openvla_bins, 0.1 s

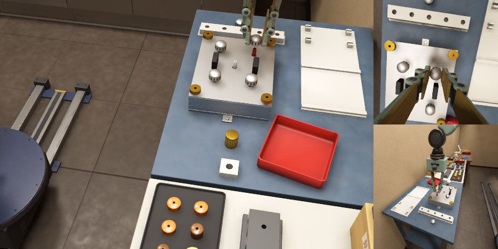R 180 -230 1109, -1 67 74, 99 13 -11, 29. Camera 782, 1 -67 -74

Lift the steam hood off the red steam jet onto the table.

131 118 134 128 128 128 3
